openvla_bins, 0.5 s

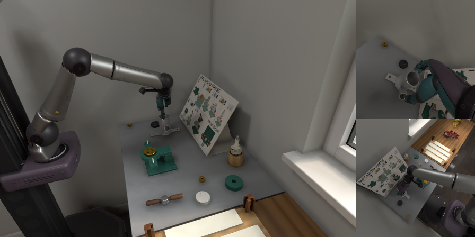R -85 -32 1163, 5 87 49, -20 -48 86, 78, tips 15 0 125, 24 93 125, 6 93 125, -10 40 66, -21 39 60. Base. Camera 700, -5 -86 -50

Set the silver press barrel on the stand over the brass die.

131 130 143 129 120 124 206 128 128 128 128 128 128 128 128 128 128 128 128 128 128 128 128 128 128
